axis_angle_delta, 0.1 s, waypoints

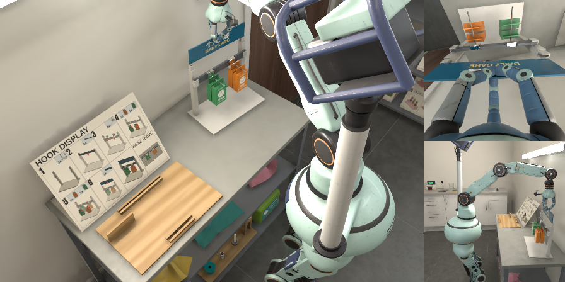R 543 -347 336, 4 1 -100, 83 55 3, 1, tips 0 -5 146, 7 4 144, -11 5 145. Base. Camera -49 792 1264, 32 -56 -77, -89 -46 -3

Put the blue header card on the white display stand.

position: -0.1 0.0 -0.4; rotation: -0.76 -0.38 0.52 0.1; gripper: 0.0; thumb: 0.2 1.0 -0.7; index: -1.0 -0.5 -0.6; middle: 1.1 -1.2 -0.9
base: -0.1 0.0 0.0
